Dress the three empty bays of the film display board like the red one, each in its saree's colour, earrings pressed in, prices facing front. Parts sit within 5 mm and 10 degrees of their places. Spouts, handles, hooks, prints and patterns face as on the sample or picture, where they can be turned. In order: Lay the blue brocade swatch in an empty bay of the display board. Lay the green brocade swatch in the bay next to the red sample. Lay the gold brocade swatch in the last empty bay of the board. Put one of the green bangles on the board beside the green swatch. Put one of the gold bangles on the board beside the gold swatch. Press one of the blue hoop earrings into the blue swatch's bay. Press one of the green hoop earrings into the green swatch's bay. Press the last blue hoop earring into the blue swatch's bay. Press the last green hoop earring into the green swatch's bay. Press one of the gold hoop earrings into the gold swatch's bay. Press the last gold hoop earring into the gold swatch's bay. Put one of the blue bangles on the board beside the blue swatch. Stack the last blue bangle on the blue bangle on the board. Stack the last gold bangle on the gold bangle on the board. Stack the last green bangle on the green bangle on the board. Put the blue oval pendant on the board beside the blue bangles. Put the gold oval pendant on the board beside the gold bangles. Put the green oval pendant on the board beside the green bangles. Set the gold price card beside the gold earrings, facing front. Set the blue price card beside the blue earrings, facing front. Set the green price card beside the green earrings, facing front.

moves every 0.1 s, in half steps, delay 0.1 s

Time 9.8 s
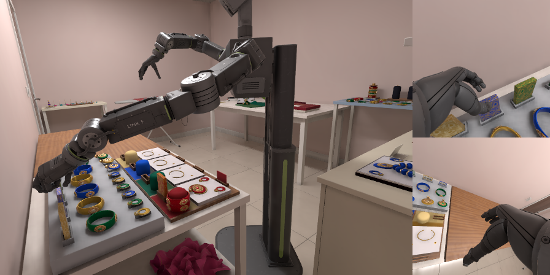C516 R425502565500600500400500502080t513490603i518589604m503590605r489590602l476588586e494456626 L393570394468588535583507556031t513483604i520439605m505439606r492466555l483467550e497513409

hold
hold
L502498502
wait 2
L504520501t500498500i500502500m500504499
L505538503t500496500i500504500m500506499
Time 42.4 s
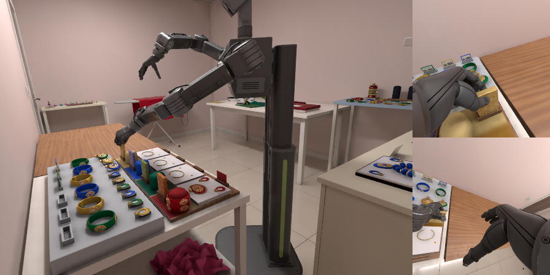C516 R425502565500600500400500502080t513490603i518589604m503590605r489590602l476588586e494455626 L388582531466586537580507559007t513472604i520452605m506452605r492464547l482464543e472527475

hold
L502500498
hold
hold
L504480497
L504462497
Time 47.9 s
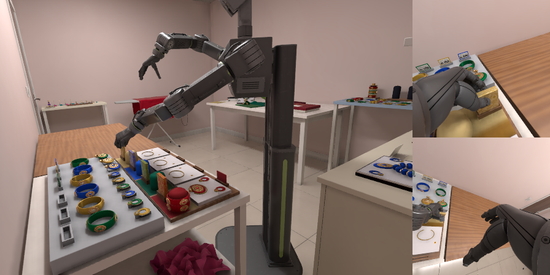C516 R425502565500600500400500502080t513490603i518589604m503590605r489590602l476588586e494455626 L388584531469587538583505556011t513474605i520450606m506450606r492464547l482464543e473527474

L504484497t500508500i500491500m500491500r500500501l500502502
L502468498t500513500i500487500m500487500r500502505l500501503e490484489
L502448498t500516500i500483500m500483500l501502504e485476482
L503436491500500498500t500517500i500482500m500482500r500501503l500501502
L512444458497496496500t500518500i499482500m500482500r500500502l500500501
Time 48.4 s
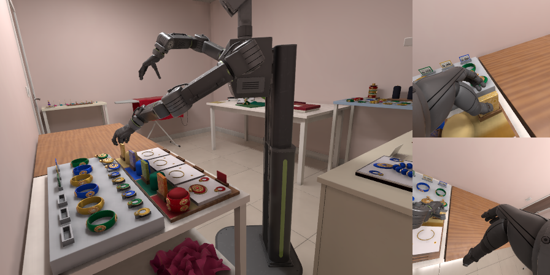C516 R425502565500600500400500502080t513490603i518589604m503590605r489590602l476588586e494455626 L388576530469587538583505556047t513491605i521431606m506431606r492466552l482467547e471524470

L522462420497492492500t500518498i499482499m500482499r500500502l500500501
L529482388494490491500t500514498i499489499m499485499e507494402
L531492376494488489500i500493499r500500502l500500501e512492399
L533498373492488489500i500496499r500500502l500500501e517490404
L533500373492488489500m500499500l500500501e524494409
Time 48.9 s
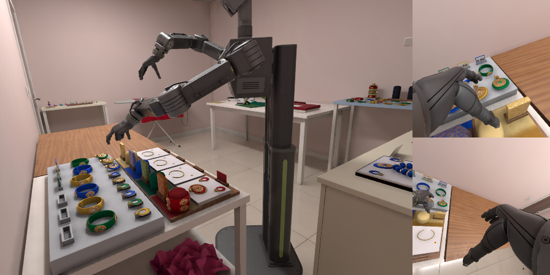C516 R425502565500600500400500502080t513490603i518589604m503590605r489590602l476588586e494455626 L394571508471590533578502562080t513510603i520412605m505411605r492466555l482466548e472522450

L533502375492488489500e527490413
L533504373492488489500l501501502e530488418
L533506373492486487500e532486422
L533506373492486487500e535486428
L531506376492488489500e538486431
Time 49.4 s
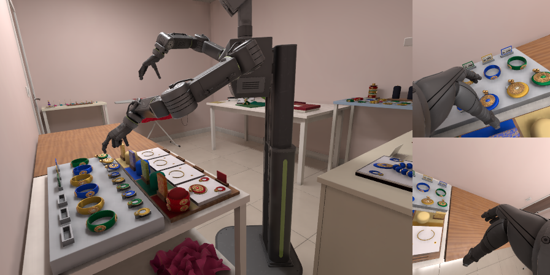C516 R425502565500600500400500502080t513490603i518589604m503590605r489590602l476588586e494456626 L401573480477594525572500569080t513511603i520411604m505410605r492466555l482468550e480519431

L531506376492488489500e538482435
L531508378490488489500e541482439
L533510377490488489500e540480443
L533510377492488489500
L531510378492488489500
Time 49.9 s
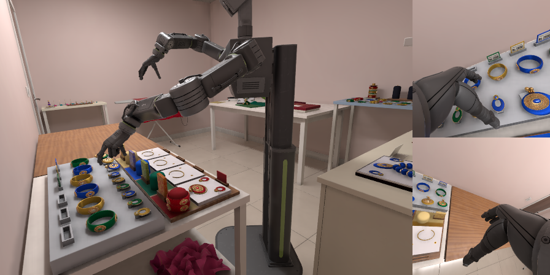C516 R425502565500600500400500502080t513490603i518589604m503590605r489590602l476588586e494456626 L408575453482597517565499576080t513511603i520411604m505410605r492466555l482468550e490515416

L531510378492486489500
L531510378492486489500
L531512378492486489500
L531512378492488489500e533476468
L531510376490488489500
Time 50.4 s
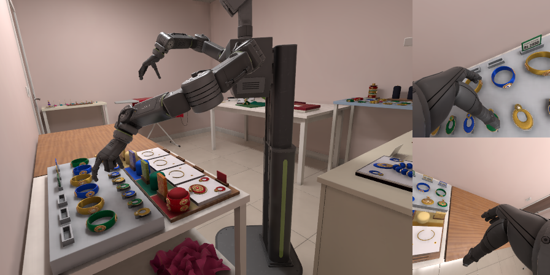C516 R425502565500600500400500502080t513490603i518589604m503590605r489590602l476588586e494456626 L415578425489599510557498582080t513511603i520411604m505410605r492466555l482468550e499511408

L531510378490488489500
L531510378490488489500
L532510380493488491500
L530510384493488491500
L528510394493488491500
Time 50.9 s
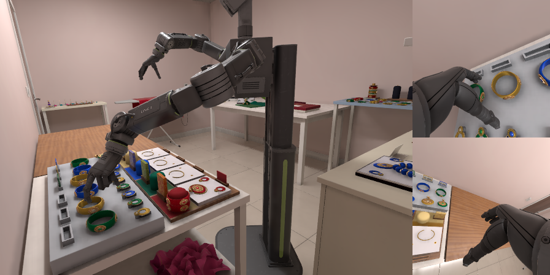C516 R425502565500600500400500502080t513490603i518589604m503590605r489590602l476588586e494455626 L422580398496600504549499587080t513511603i520411604m505410605r492466555l482468550e505508403

L523518415493490493500
L516524437495492495500
L510526464
L508522485
L504514497498500500500
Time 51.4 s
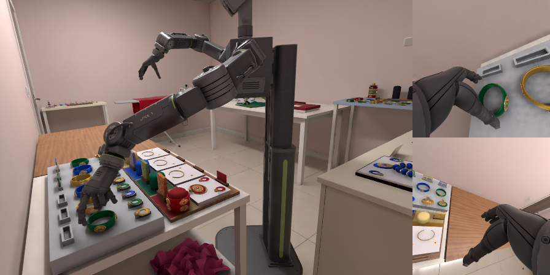C516 R425502565500600500400500502080t513490603i518589604m503590605r489590602l476588586e494455626 L425586384500600501545499589080t513511603i520411604m505410605r492466555l482468550e505510403

hold
hold
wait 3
L503498504
L503496506
hold
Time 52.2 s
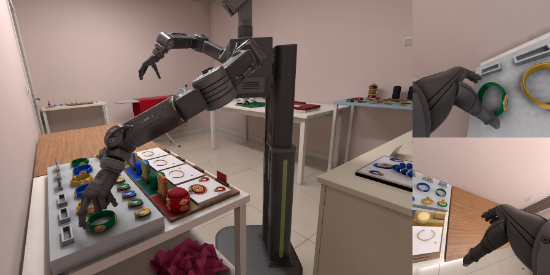C516 R425502565500600500400500502080t513490603i518589604m503590605r489590602l476588586e494455626 L425587384500600500545500589080t513511603i520411604m505410605r492466555l482468550e505510403

hold
L500498502
hold
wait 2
Lr500500502
Li499500500m499500500r500502515l501503507
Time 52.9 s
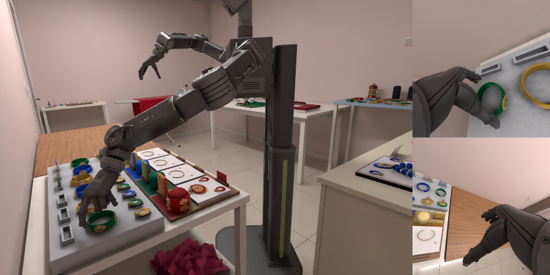C516 R425502565500600500400500502080t513490603i518589604m503590605r489590602l476588586e494455626 L425587385500600500545500589080t513511603i520411604m505410605r492466556l482468550e505510404

Li498500500r498486538l500495528
Lm498500500r497456544l496471540
Lm499500500r497444530l494446528
Lr500457509l495454510
Lr501481499l498474496
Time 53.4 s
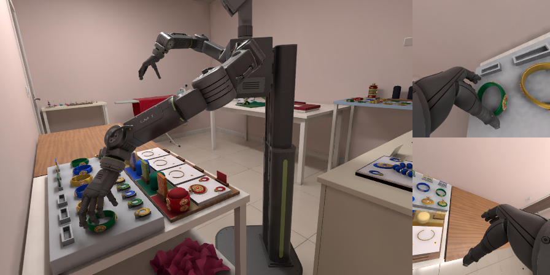C516 R425502565500600500400500502080t513490603i518589604m503590605r489590602l476588586e494455626 L425587385500600500545500589080t513511603i518411604m503410605r489417604l478423591e505510404

Lr501493498l499490496
Ll499494497
hold
hold
hold
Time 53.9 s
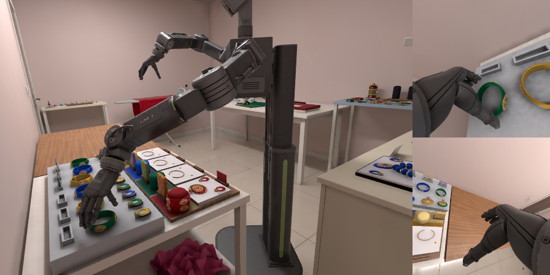C516 R425502565500600500400500502080t513490603i518589604m503590605r489590602l476588586e494455626 L425587385500600500545500589080t513511603i518411604m503410605r490410602l476413586e505510404

L501516506t500496501i500504501m500505500r500505500l500504502
L501534508i500505501m500506500r500506500l500503502
L501532508500502500500t500495501i500505501m500506500r500506500
L501518506t500493500i500506500m500506500r500506500l500501501
Li500505500m500506500r500506500l500503502
L502500502t499495500i500504500m500506500r500506500
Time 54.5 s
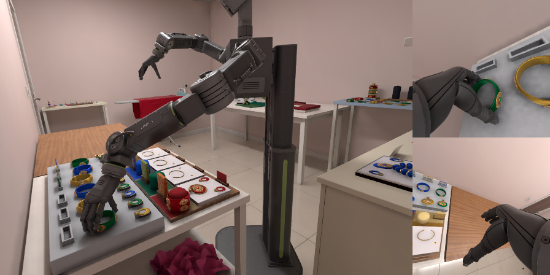C516 R425502565500600500400500502080t513490603i518589604m503590605r489590602l476588586e494455626 L425592386500600500546500589072t513503604i518419605m503418605r490418602l476416588e504513405

Li500501500m500501500r500505500l501505502
Lt500490502i500504501m500502501l500504502
Lt501483501i500507501m500503500
L502494502t501482501i500508501m500505500
L502480502i499509501m500506500r500503500e499486496
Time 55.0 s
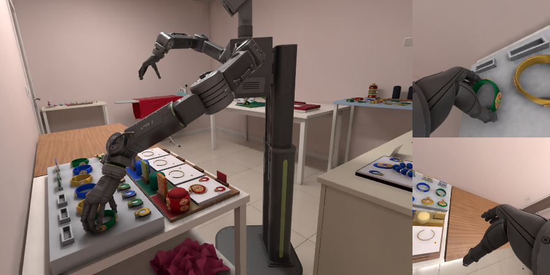C516 R425502565500600500400500502080t513490603i518589604m503590605r489590602l476588586e494455626 L425592386500600500546500589069t513501605i518419605m503419605r490423602l476423591e504513405

L503462504t500485501
L508440513500506500500
L513430528500514500500
L521440545500526500500
L528460562500536500500
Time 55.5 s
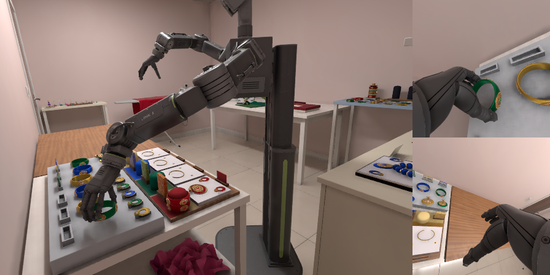C516 R425502565500600500400500502080t513490603i518589604m503590605r489590602l476588586e494455626 L426582389500600500550500587069t513501605i517420605m503419605r490424602l476423591e508506401

L532476574500544500500
L535482578500546500500
L535484578502546500500
L535484578502544500500
L535484578502544500500
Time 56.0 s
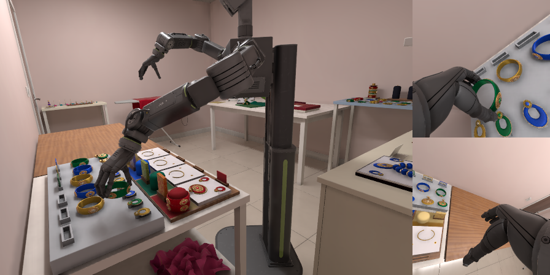C516 R425502565500600500400500502080t513490603i518589604m503590605r489590602l476588586e494455626 L432576404500600500575501566069t513501605i517420605m503419605r490424602l476423591e517501397

L535484580500546498500
L533484580500546498500
L533484578500546498500
L533486578502546500500
L535488578502544500500
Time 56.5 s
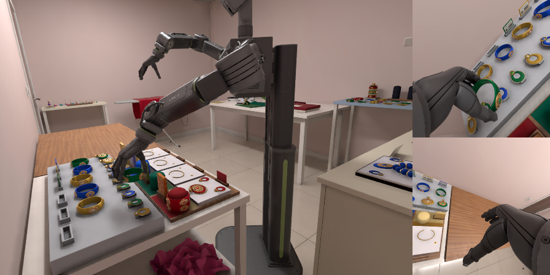C516 R425502565500600500400500502080t513490603i518589604m503590605r489590602l476588586e494455626 L439573421500600499593500537069t513501605i517420605m503419605r490424602l476423591e522499395

L535490578502544500500
L535494578502544500500
L533498578500546500500
L532500576500544500500
L532506572500542500500
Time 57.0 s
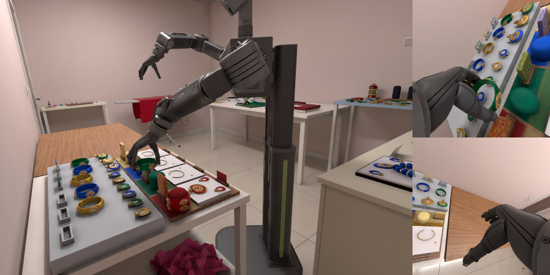C516 R425502565500600500400500502080t513490603i518589604m503590605r489590602l476588586e494455626 L446572438500600499600500503069t513501605i517420605m503419605r490424602l476423591e523498394

L528516564502538500500
L521534545502526500500
L512548524502514500500e481518507
L506546509
L502534502
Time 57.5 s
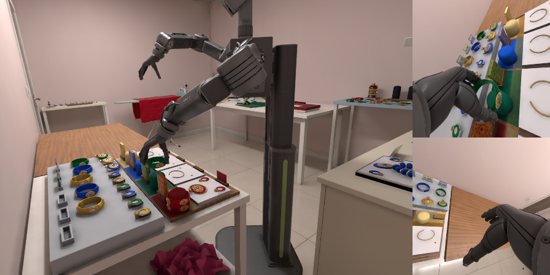C516 R425502565500600500400500502080t513490603i518589604m503590605r489590602l476588586e494456626 L450578449500600500598500482069t513501605i517420605m503419605r490424602l476423591e520502396

hold
L502506500
L502500502t499484501
hold
hold
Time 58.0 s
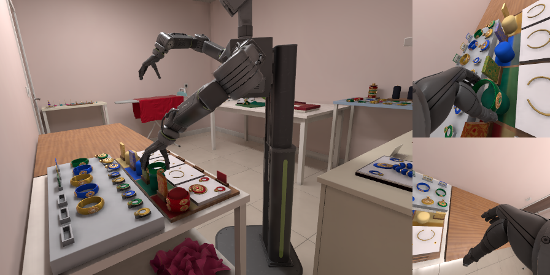C516 R425502565500600500400500502080t513490603i518589604m503590605r489590602l476588586e494455626 L450582449500600500598500481069t513501605i517420605m503419605r490424602l476423591e519503396

hold
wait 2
L500504500
L498512500
L498532502
L500552502
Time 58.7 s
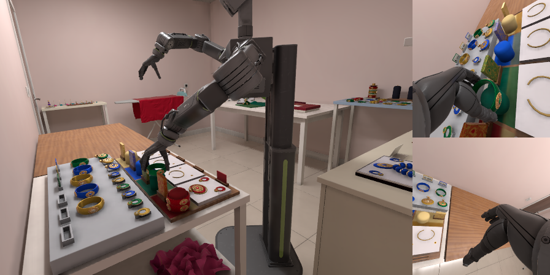C516 R425502565500600500400500502080t513490603i518589604m503590605r489590602l476588586e494455626 L450584449500600500598500481069t513501605i517420605m503419605r490424602l476423591e518504397

L502566500
L502570500
L502558500500500500500
L502540502
L502520502
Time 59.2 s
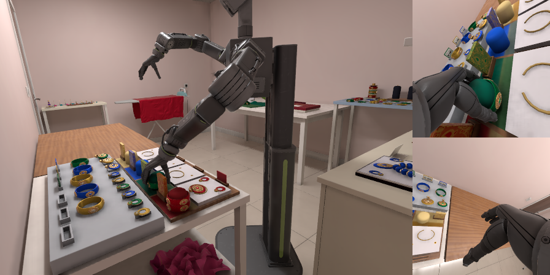C516 R425502565500600500400500502080t513490603i518589604m503590605r489590602l476588586e494455626 L450598449500600500598500481069t513501605i517420605m503419605r490424602l476423591e516511399

L502508500500500500500
L502500502
hold
L502498502
Lt500488501i500506501m500504500
Lt500496500i500502500m500501500r500501500
L502500500t500501500i500499500m500499500r500499500
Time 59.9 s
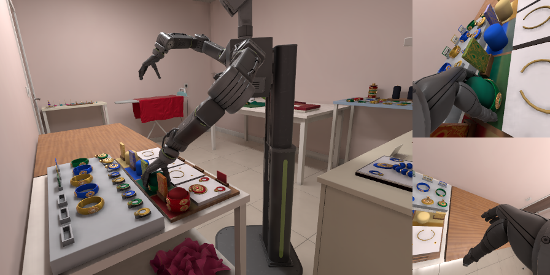C516 R425502565500600500400500502080t513490603i518589604m503590605r489590602l476588586e494456626 L450599449500600500598500481070t513502605i518419605m503419605r490424602l476423591e515512400

Lt500501500i500499500r500498500l500499499
Lt500501500i500498500m500498500r500497500l500498499
Lt500502500i500498500m500497500r500497500l500497499
L502496502t500505499i500495499m500494500r500493500l500495498
L502474502t500506499i500494499m500493500r500491500l500491496
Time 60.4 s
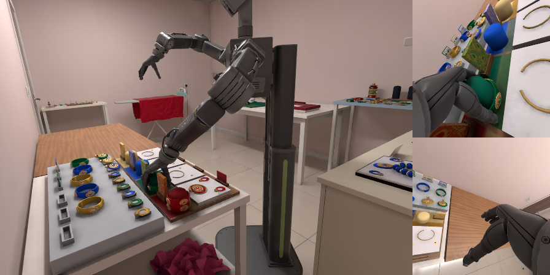C516 R425502565500600500400500502080t513490603i518589604m503590605r489590602l476588586e494456626 L450599449500600500598500481077t513506604i518416605m503415605r489420602l476419589e515512400

L502444502r500493500
L500412500r500495500
L500394498r500496500
L490392487
L476404473r500499500
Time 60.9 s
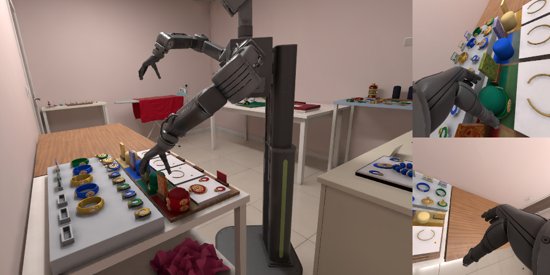C516 R425502565500600500400500502080t513490603i518589604m503590605r489590602l476588586e494455626 L449581448500600500598500481080t513510603i518411604m503410605r489410602l476413586e519503396

L451436449500498500500
L432468430500496500500
L420496415
L417510412500496500500
L417518412500496500500e458510515
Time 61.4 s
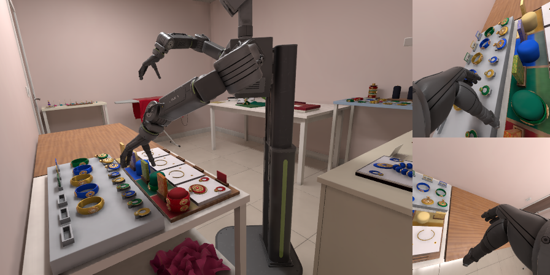C516 R425502565500600500400500502080t513490603i518589604m503590605r489590602l476588586e494456626 L435574433501600501599499483080t513510603i518411604m503410605r489410602l476413586e518500396

L419520412498494502500
L419522412498494502500
L420522414
L424522419498496502500
L430522426498496502500
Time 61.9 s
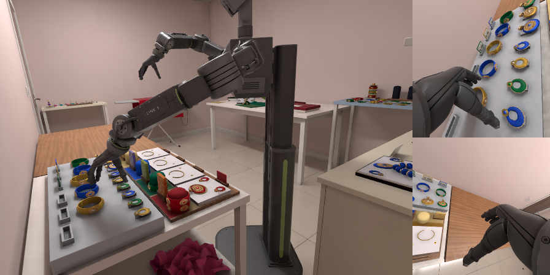C516 R425502565500600500400500502080t513490603i518589604m503590605r489590602l476588586e494456626 L416579414501600501599499486080t513510603i518411604m503410605r489410602l476413586e506504401

L446528442
L463534459
L480532477496498501500
L492526489
L500516498498498500500
